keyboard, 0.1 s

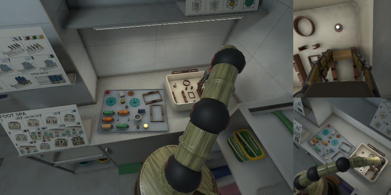R 461 843 714, -1 100 0, 100 1 6, 67. Base. Camera 1738, 0 81 59, 100 0 0

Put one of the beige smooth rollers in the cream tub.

> r1 z8
